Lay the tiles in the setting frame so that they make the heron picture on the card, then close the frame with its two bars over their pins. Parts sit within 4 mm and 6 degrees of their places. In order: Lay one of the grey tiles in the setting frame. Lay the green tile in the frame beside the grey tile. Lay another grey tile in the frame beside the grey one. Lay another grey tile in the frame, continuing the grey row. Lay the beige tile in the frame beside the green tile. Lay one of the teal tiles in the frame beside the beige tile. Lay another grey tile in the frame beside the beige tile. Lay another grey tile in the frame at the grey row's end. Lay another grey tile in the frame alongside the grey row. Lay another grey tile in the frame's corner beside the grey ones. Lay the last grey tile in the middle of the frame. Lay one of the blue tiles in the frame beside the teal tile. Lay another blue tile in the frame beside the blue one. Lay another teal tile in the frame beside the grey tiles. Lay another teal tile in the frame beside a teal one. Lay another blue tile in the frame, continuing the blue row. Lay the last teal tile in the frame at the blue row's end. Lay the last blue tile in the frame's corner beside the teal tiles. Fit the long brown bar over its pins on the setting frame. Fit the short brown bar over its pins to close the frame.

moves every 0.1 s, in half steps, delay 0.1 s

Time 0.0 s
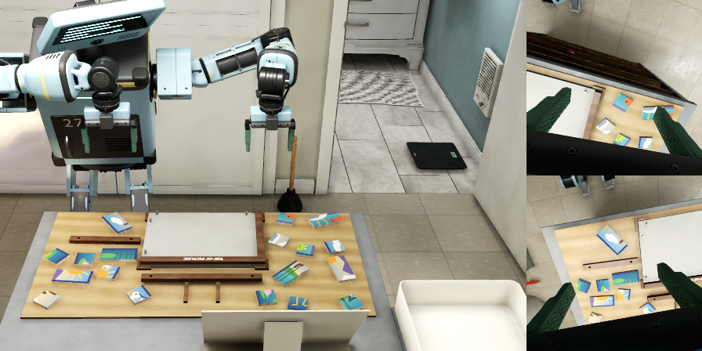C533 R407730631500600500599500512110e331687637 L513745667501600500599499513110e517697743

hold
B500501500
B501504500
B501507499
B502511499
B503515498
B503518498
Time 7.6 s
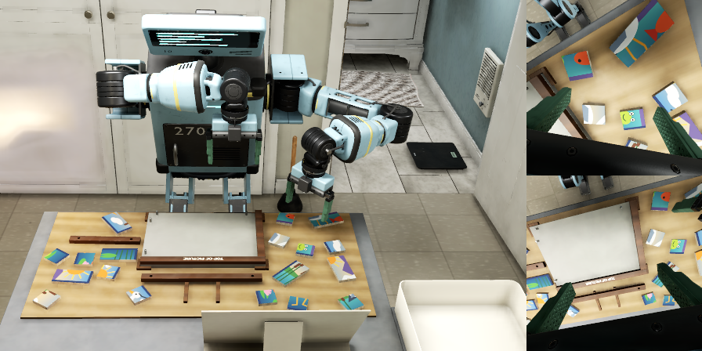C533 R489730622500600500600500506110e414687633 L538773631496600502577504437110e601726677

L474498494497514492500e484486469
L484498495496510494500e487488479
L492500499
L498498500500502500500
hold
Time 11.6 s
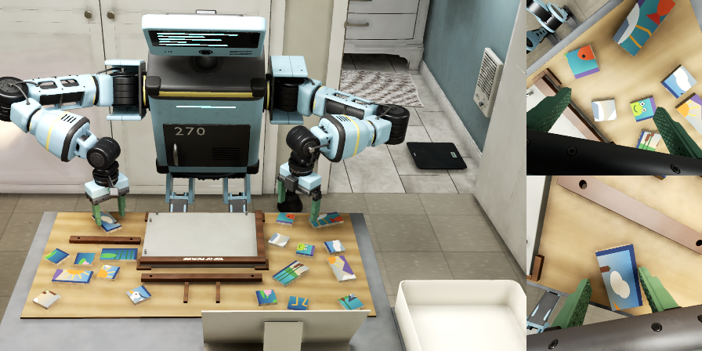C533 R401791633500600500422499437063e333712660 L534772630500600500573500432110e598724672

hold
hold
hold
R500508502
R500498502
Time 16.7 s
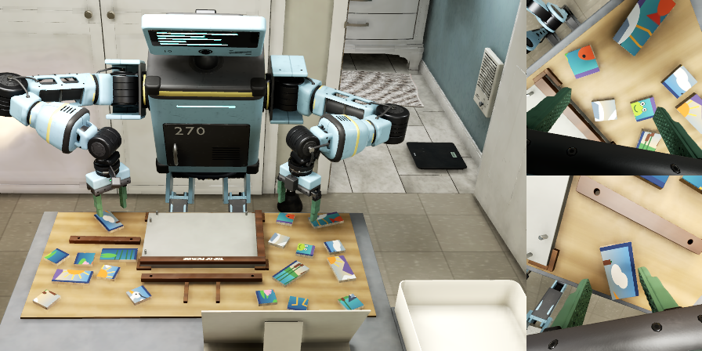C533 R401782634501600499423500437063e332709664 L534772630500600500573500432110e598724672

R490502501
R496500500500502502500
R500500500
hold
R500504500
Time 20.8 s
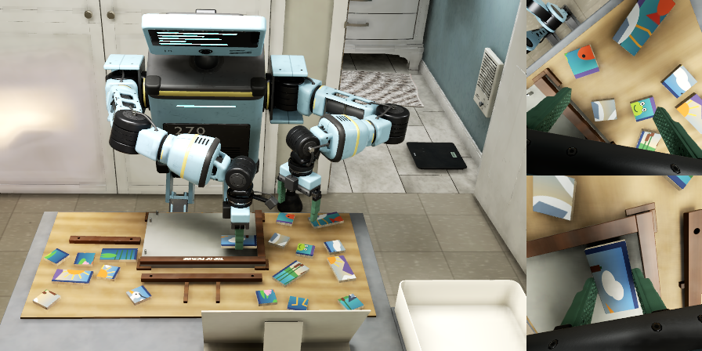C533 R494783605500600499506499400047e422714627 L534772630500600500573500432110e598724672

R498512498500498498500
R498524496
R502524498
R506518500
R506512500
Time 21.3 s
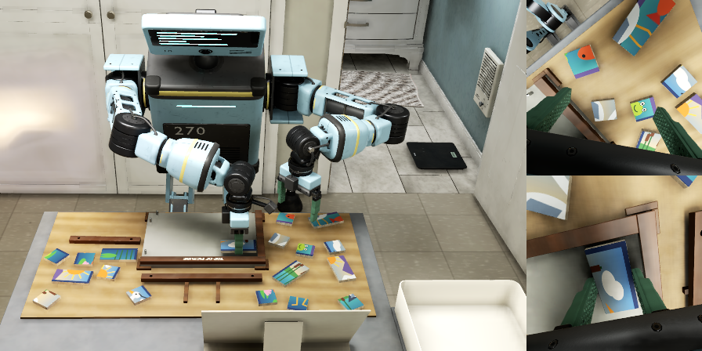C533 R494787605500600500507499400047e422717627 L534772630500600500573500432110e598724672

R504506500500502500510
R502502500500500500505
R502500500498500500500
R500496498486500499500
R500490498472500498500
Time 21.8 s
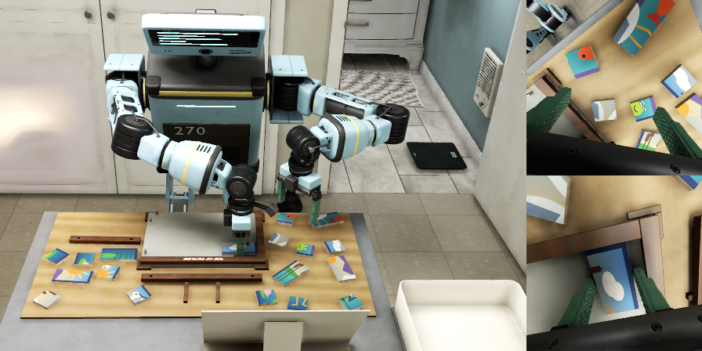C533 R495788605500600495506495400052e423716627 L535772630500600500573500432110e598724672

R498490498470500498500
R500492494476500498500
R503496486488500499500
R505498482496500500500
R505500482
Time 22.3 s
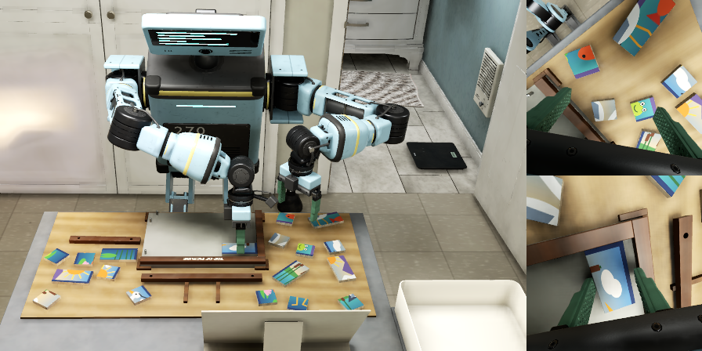C533 R496787602501597478506478403052e422712628 L534772630500600500573500432110e598724672

R503500486
R502500492
hold
R498498504
R495494510
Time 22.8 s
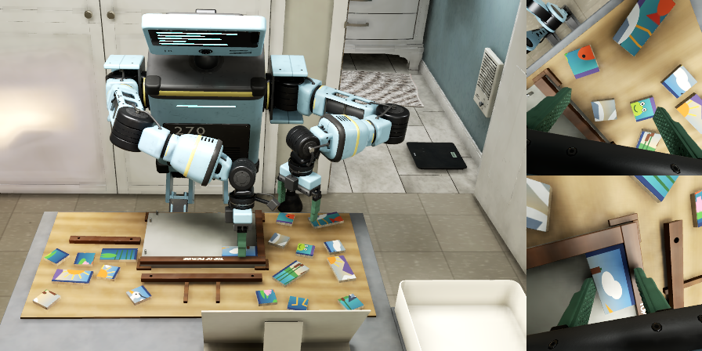C533 R496787601501597478506478403052e423712628 L535772630500600500573500432110e598724672

R492480505500498500500
R486466495502496500511
R471464480504492502500
R454470467504488504500
R437478454506484504500 L499502492
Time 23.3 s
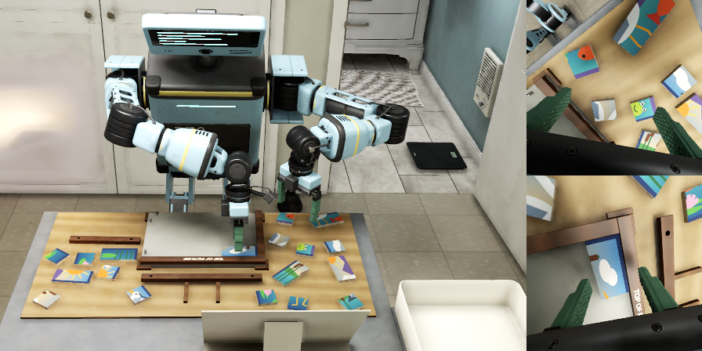C533 R491780599501598479511479403063e416708627 L535772630500600500573500432110e598724672

R421484445508480504500 L497504482500500500460
R412492438510476505500e434504494 L495506460500500500460
R410498436510476505500e442504496 L494510435498500500460
R408502436510476505500 L492514409498500500470
R408504436510474505500 L489518391e450502439
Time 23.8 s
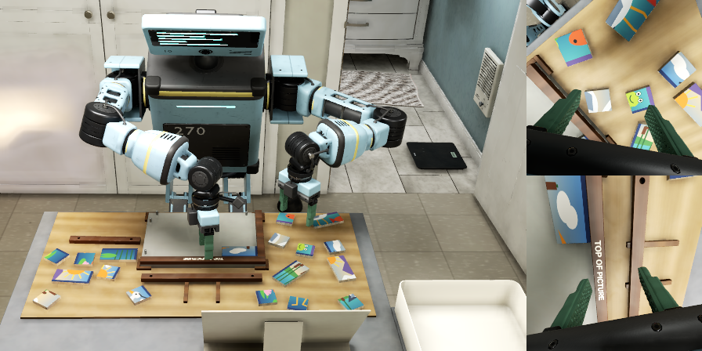C533 R466777581501599488533489406063e400709625 L533774616500600500573500432065e593725664

R408506434510474503500 L487520385
R410512436510474503500 L489522391498500498500
R414514440508476502500 L492524409
R421514445508478502500 L494524430
R435514456506482502500 L497518454
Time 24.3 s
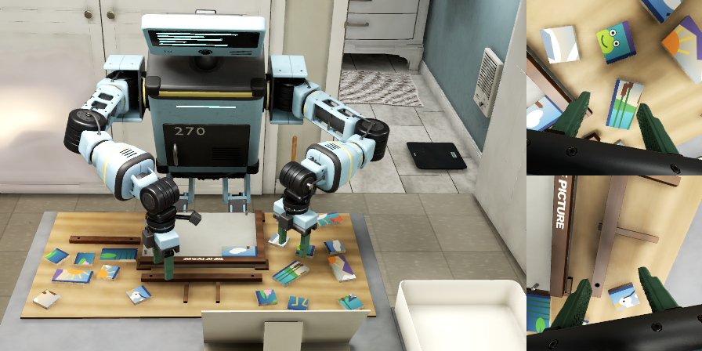C533 R442780565501600498554498416063e393716625 L530780590500600500573500432063e578727650

R452514467504486500500 L498512474
R469510478502490500500 L499506488
R483506487
R492502494500498502500
R498502498
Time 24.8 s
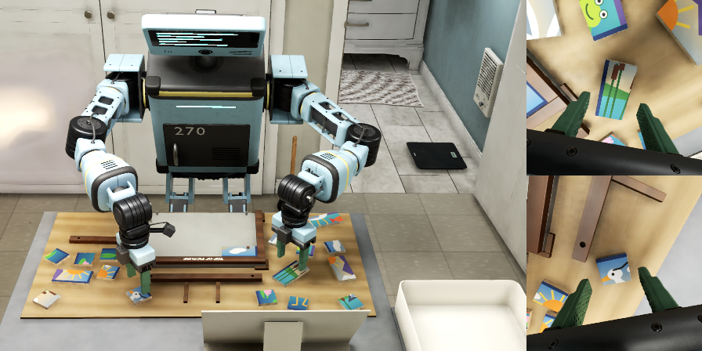C533 R434782559501600500560499420063e394719625 L530782586500600500573500432063e575728648

hold
hold
L502516500500498500500
L502532500
L502540500e498510498
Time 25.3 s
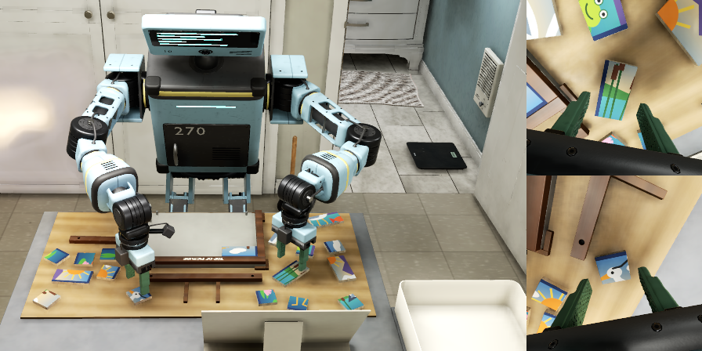C533 R434782559500600500561500421063e394719625 L530784586500600500574500432063e576730648

L500538500
L498528500500500502500
L500518500502500502480
L500508500500500500500
hold
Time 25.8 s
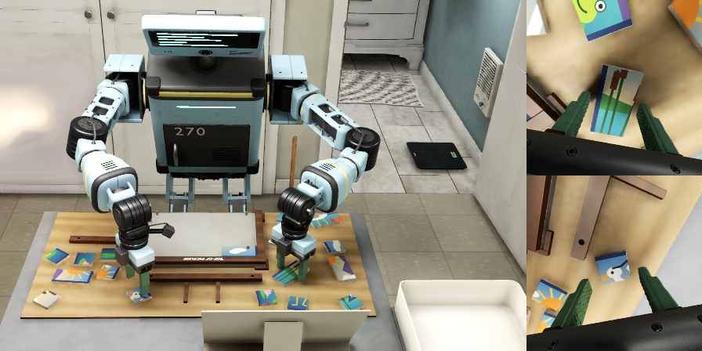C533 R434782559500600500561500420063e394719625 L530792586500600500574500432047e575732648

hold
L500498500
L500488500500500500495
L500474500
L498464502500506500500
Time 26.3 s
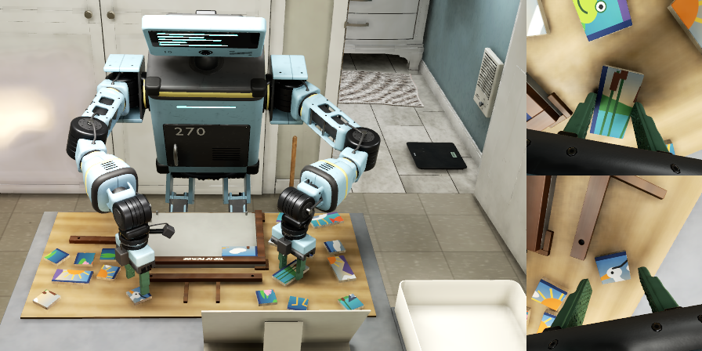C533 R434782559500600500561500420063e394719625 L530789586500600500574500432047e575731648

L494460508500514500500
L485464517500530500500
L474472524502550500500
L464478536502570500500
L455484543500584500500e500488500
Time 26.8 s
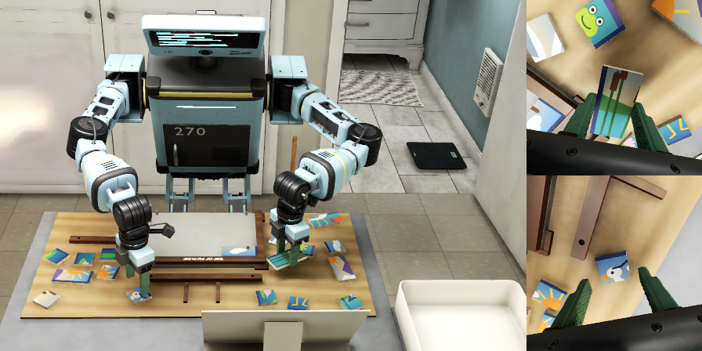C533 R434782559500600500561500420063e394719625 L523780593500600500535500406047e576728648

L453490549500592500500e500490500
L451496551500598500500e498496498
L451502553500600500500e494500496
L451500551500600500500e490500493
L449502551502600500500e487502491
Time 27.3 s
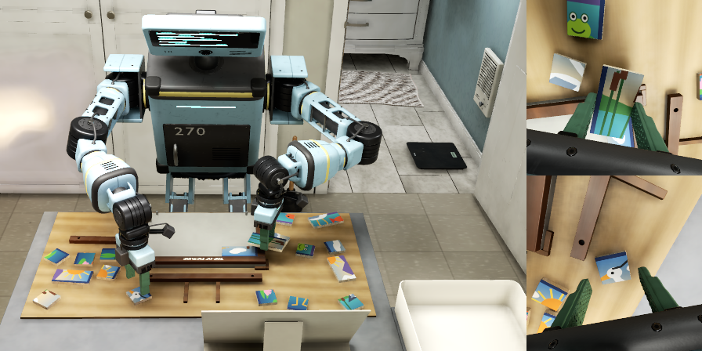C533 R434782559500600500561500420063e394719625 L510780606500600500446500416047e575726647

L451508551502600500500e485504489
L453508549500594500500e485504489
L457510545500586500500e483504489
L466508536500570500500
L472508528500554500500
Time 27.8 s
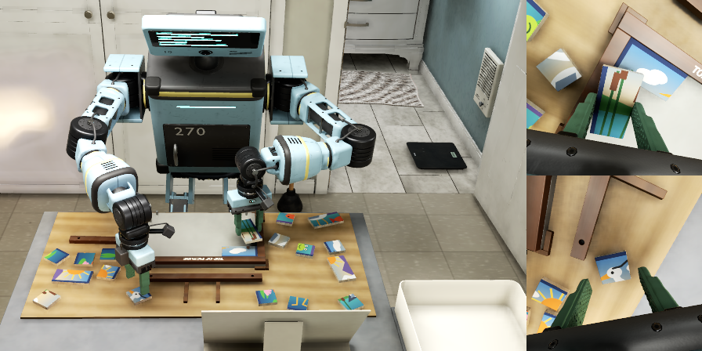C533 R434782559500600500561500420063e394719625 L499782617501600500403501474047e571727644

L483508519502536502500
L489504509502520502500
L496500504500508500500
hold
hold
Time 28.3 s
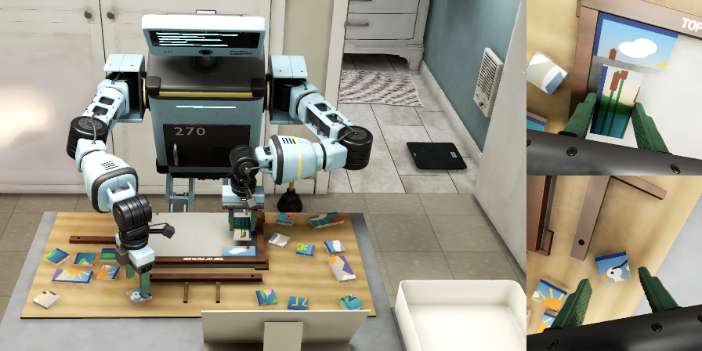C533 R434782559500600500561500420063e394719625 L496783620500600500400500493047e569728644

hold
R500514502500502500500 L500512498
R502530502 L502526496
R500538502 L502528494
R500536500 L502520494
R500526500 L500512496
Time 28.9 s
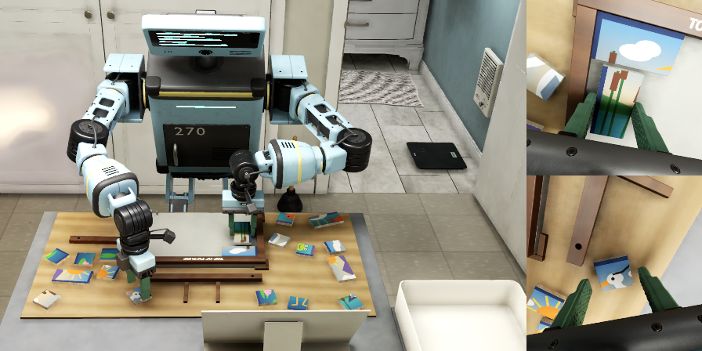C533 R434789559500600500560500420063e394723624 L497788619500600501400500493047e569731644

R502518500500500498480 L498506496500502500510
L500502496500502500505
R500502500
L500500500
L500500500500500498500
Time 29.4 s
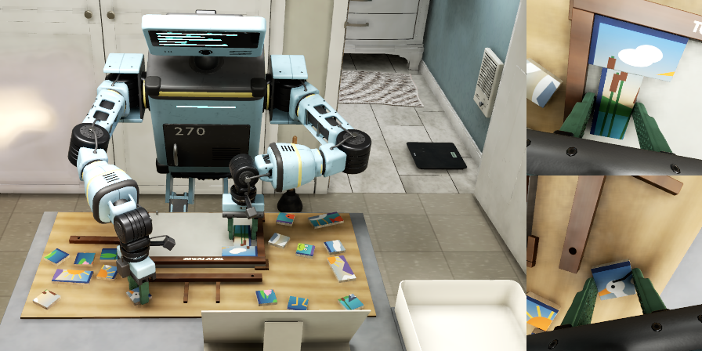C533 R434792559501600500560500420047e395724624 L497789618500600501400500494052e569732644

R500500500500500500496 L500496500501500486500
R500498500 L502490500502500472500
R498488500 L504488500500500470500
R500474502500502500500 L506492500500500476500
R504462504500504500500 L514496499501500486500
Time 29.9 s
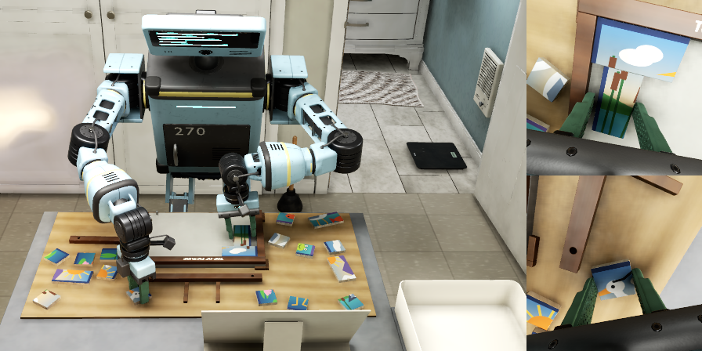C533 R434789559501600500559500420047e394723625 L498787618520598501402520494052e560728639

R506458506500508500500 L518500499e506490502
R511464513500520500500 L520500499
R519470519500530500500 L516500499
R528478528500542500500
R534482534500552500500 L504500498
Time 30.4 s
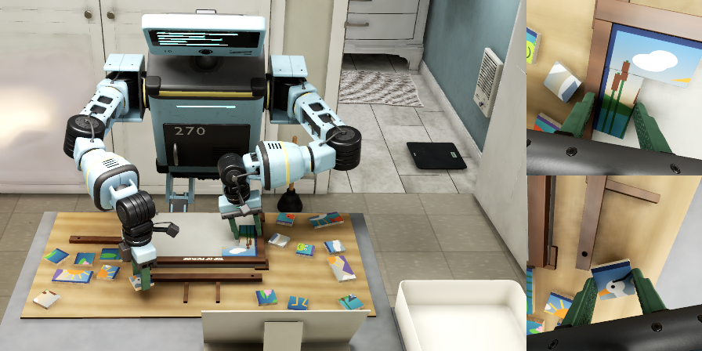C533 R438780564501600499539499408047e392717625 L501787618522598502403522494053e562727640

R538492538502558500500e498476504 L498498500
R540496541502562500500e502478502 L492494500
R540498541500562500500 L498480500500498500500
R540498541500562500500 L510466501500498502511
R539498543502562500500 L532466500498496504500
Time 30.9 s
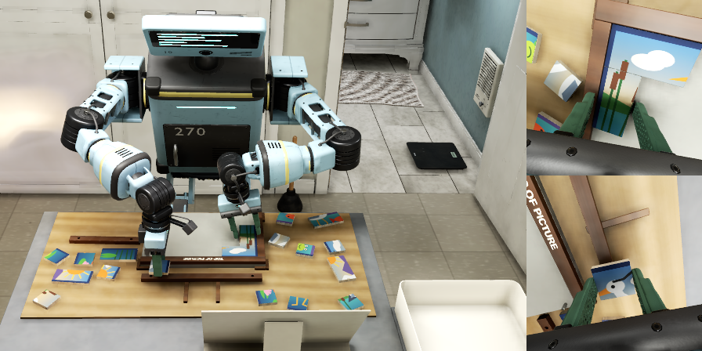C533 R449779575500600500483500401047e392712625 L501783618521598502403521493054e563725640

R539500543502562500500 L554472497498494506500
R540502541500562500500 L576480495498492508500
R540502541500562500500 L593486494497490510500e583490557
R539504543500562500500 L603492494499488510500e588494570
R539504543500564500500 L609496495499488510500e581500575
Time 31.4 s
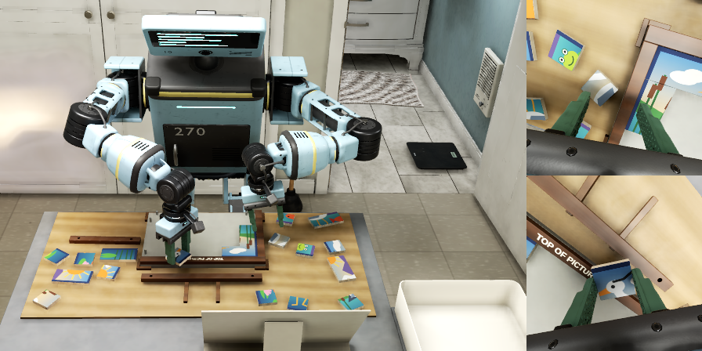C533 R460779586500600500432500427047e395708626 L523777617514599501402514484063e583723653

R540508541500564500500 L609504495497488510500e575504579
R538508540502562500500 L609508493497488512500e567506580
R536508538502558500500 L603510494499488510500e553506573
R534506534500554500500 L592512496499488508500
R528508530500544500500 L576514495499490508500
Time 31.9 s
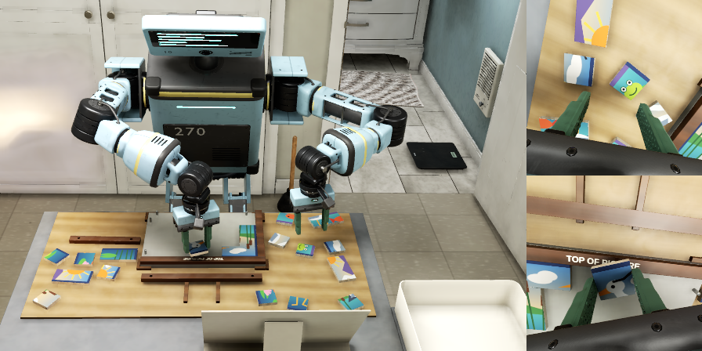C533 R470781597500600500403500475047e401706626 L551780616503600501404504473063e599724674

R521508523500534500500 L560514496500494506500
R513504515500522500500 L538510496498496504500
R508502506500512500500 L522506499
R502502502500506500500
hold
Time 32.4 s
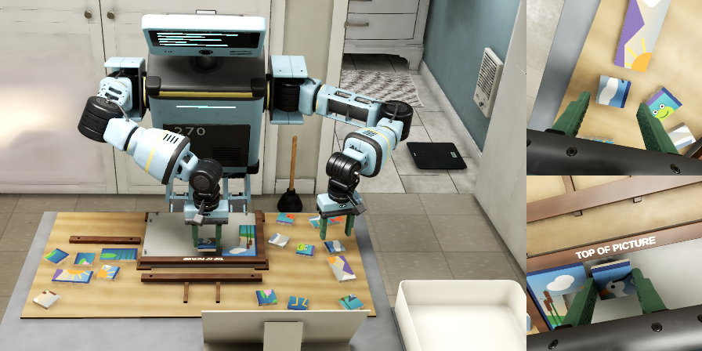C533 R473783601500600500400500494047e404705626 L561782615500600500405500470063e603725680

R500500500
L500500500
R500502500 L500504500
R500514500 L500516500
R500526498 L500530500502500500500
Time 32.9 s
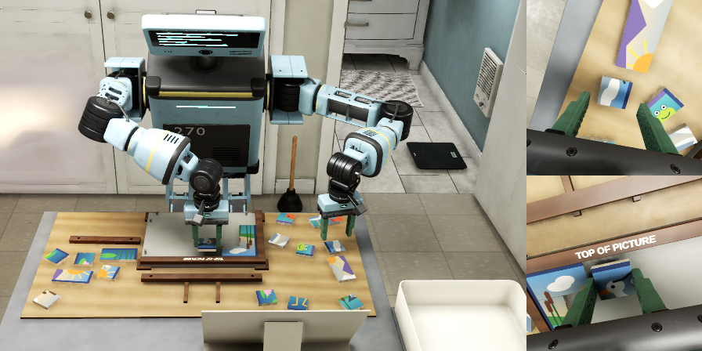C533 R473784601500600500400500494047e404706626 L561784615500600500405500470063e603726680

R500526496 L500538500
R500520494 L500538500
R502512496 L500528500
R502506498498502500510 L500518500500500500480
R500502498498502500505
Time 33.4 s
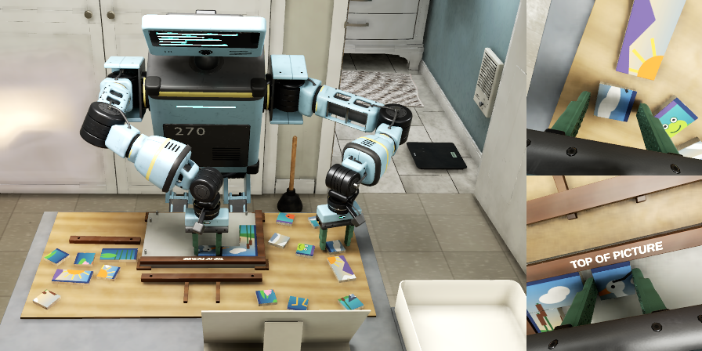C533 R473789600500600500400500494047e405709625 L561791615500600501405500470063e602729679

R500500498500500500500 L500502500
hold
hold
R500496500501500490500 L500500500500500500496
R502492500501500480500
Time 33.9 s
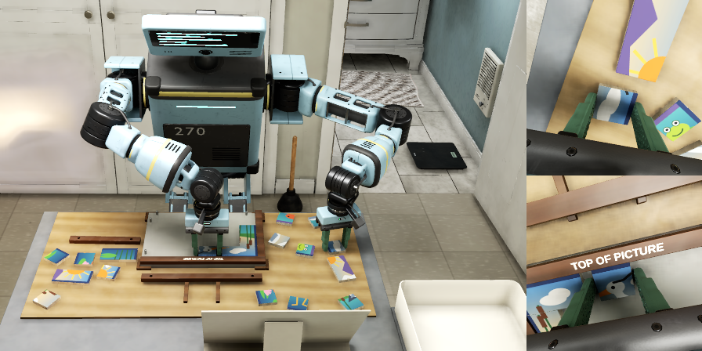C533 R474788599503600500400503495052e404709625 L561792615500600501405500470047e602729679

R502492500501500478500e462500500
R506494500501500482500 L500498500
R514496501501500488500 L502488500
R518500499 L500474500
R520500497 L494462500500498500500
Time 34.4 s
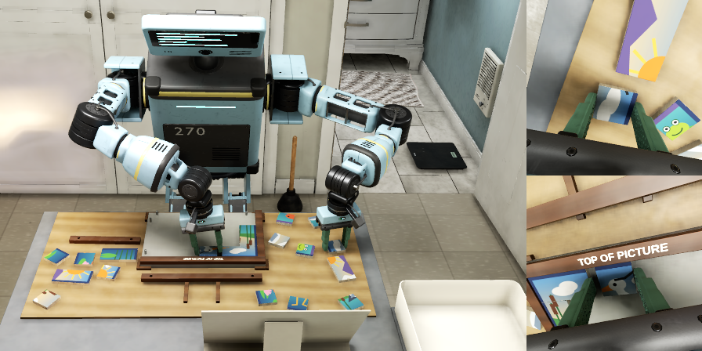C533 R476787599517599500402517495052e399710625 L561790615500600501405500470047e602728679

R516500497 L488456497500494500500e498480494
R508500499 L472458494500488500500
R504500500 L456466493500484500500
R498498502 L440476492500478500500
R490494501500498500500 L428482492500470500500
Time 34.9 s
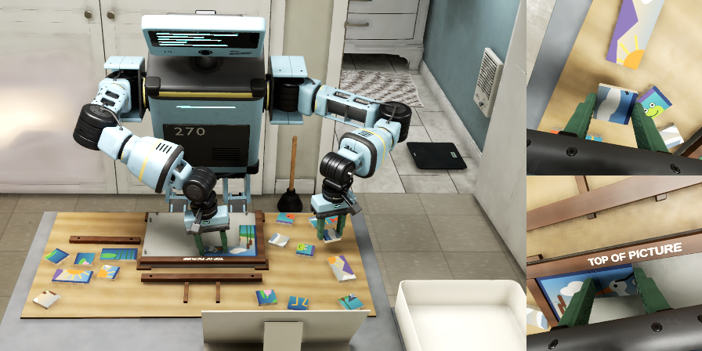C533 R478787599516599501401516495052e400710625 L554780614500600501408500460047e599725674

R484478497500494500500 L418488491500466500500
R476464493498486500511 L413496488500466500500e459496443
R459462481494470502500 L413500488500466500500e455496443
R438470470492454503500 L415500489500466500500e453498445
R412480460492436503500 L414502491500466500500e447502445
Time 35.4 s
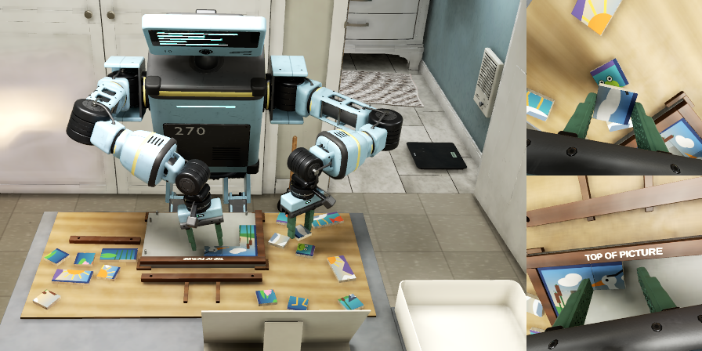C533 R470780596515599500404515477063e392707626 L531778611500600501425501433047e588724659

R397484451490420505500 L415498489500466500500e447500449
R391490449488414505500e427538509 L417498489500468502500e445500452
R391496449490416505500e431554510 L422500491500468502500
R389500447492416505500 L425502489500470500500
R391502449492416505500 L425504489500470500500
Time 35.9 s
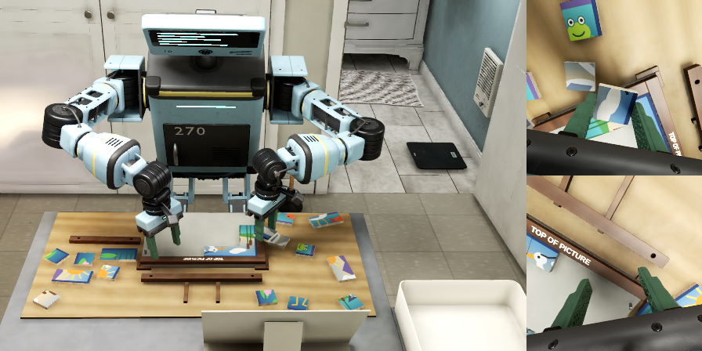C533 R442777583511599501444506417063e374715629 L508778608500600501449501414047e573725646

R393500451492416505500 L426504491500470500500
R395502451494416504500 L428506491500472500500
R397504451494418504500 L428508491500472500500e440500472
R399508452494420506500 L430510492500472500500e438498474
R401510452496420506500 L431508490498472500500
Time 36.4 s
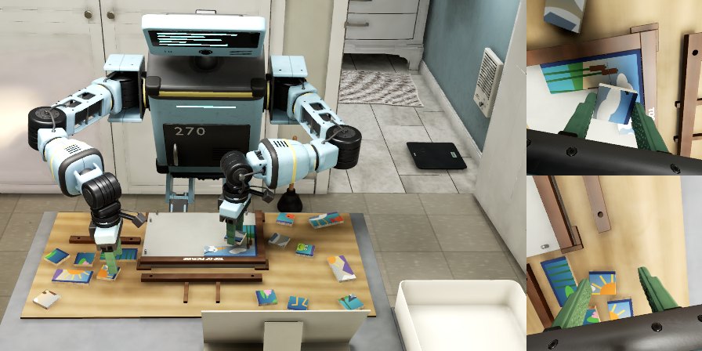C533 R410777568506600500526499403063e365718633 L486780606500600501478501403047e556725637

R403510454496422506500 L432508492498472500500
R403510454496424506500 L432508492500474500500
R408512458498428506500 L436508492500476500500
R424512463500438504500 L446508493500478500500
R444510472498452504500 L460506494498484502500
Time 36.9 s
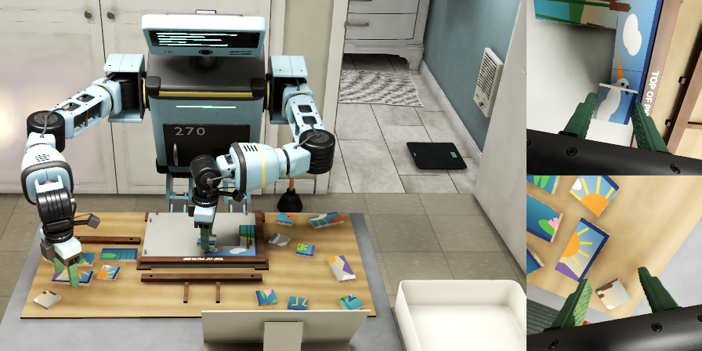C533 R385780556502600500581499441063e367722631 L469782603501600501502501400047e539727633

R465508482498468504500 L474504496498490502500
R481504491500482502500 L486502499500494500500
hold
hold
hold
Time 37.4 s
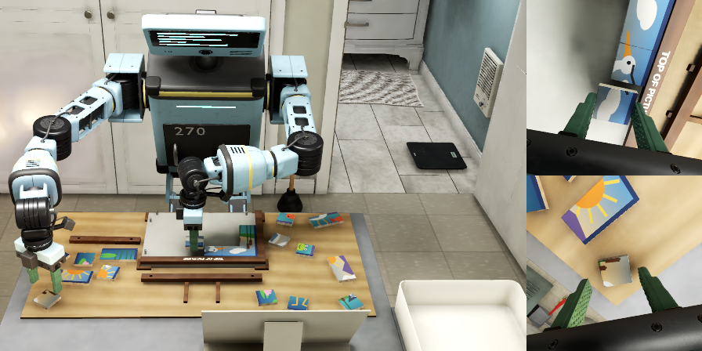C533 R379782554500600500589500455063e370723630 L465783603500600501507501400047e536728633

hold
R500516498498504500500 L498512504
R500532498498506500500 L498524506500502502500
R500542498 L502528504e506508500
R500538498 L506520500
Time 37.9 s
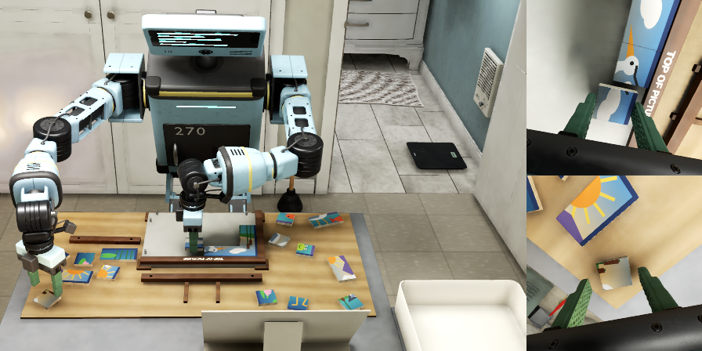C533 R379787554500600499588499452063e370726630 L465787604499600501506501400047e536730633

R502528500 L506510500
R502516500500500500480 L504506500498500500510
R500508500 L502504500498500500505
L502502500
hold
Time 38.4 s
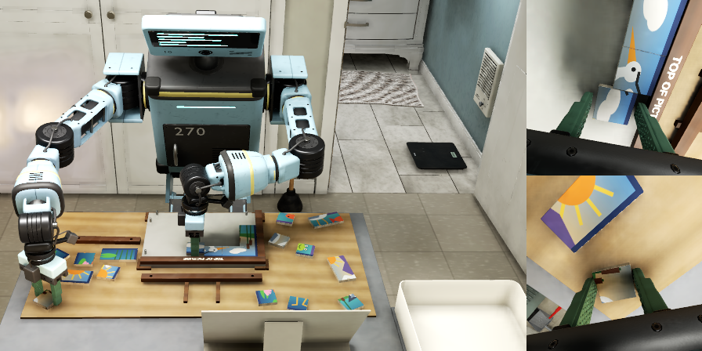C533 R380792554500600499588500452047e371728630 L466789604499600500506500400052e537730633

L500498500498500500500
L500494500486500499500
L500490498474500498500
L500490496472500498500
R500498500 L500492494476500498500
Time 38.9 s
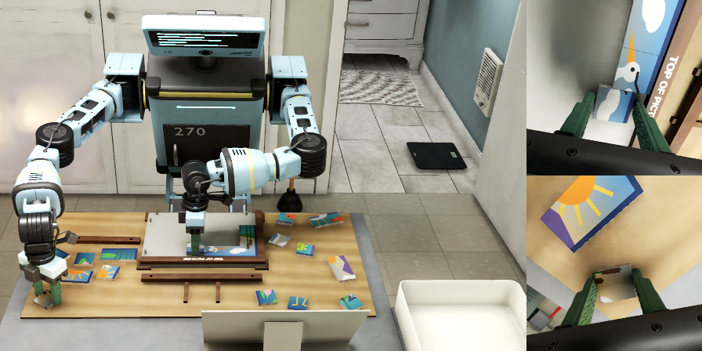C533 R380792553500600499588500452047e371728630 L466788603500599487506487401052e539728633

R500488500 L503496488486500499500
R500474500 L503498482
R504462502500502500500 L505500480
R512456507 L505500486
R523458513500506500500 L502500492
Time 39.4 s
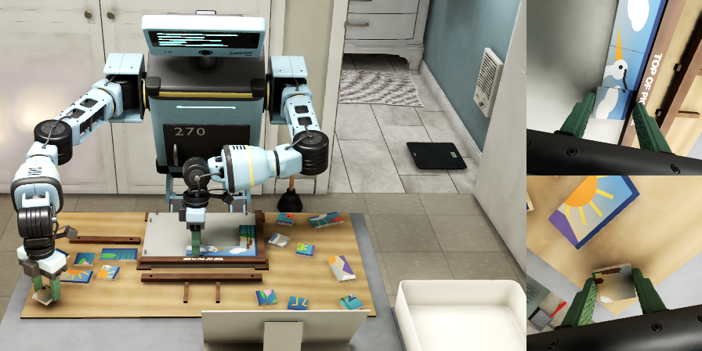C533 R381784554500600499587499451047e369724631 L467787599501598479506478403052e540727633

R537466522500510500500e479472509
R552476531500514500500 L498498504
R564482538500518498500 L499494510
R572490541502518498500 L504480506500496500500
R575494543502520500500 L514464497500490500511
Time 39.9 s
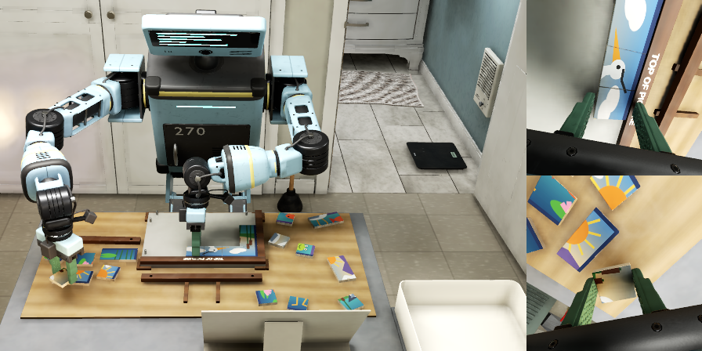C533 R393778562500600499581499441047e364719633 L467786600501598479507479403052e540726633

R577498543500520500500 L535464486502480504500
R575500543500520500500 L558470478502468506500
R577500543500520498500 L580478467501454508500e557488514
R577500545500520498500 L595484460501446510500e565490518
R575500545500520500500 L605490457503440512500e569500522
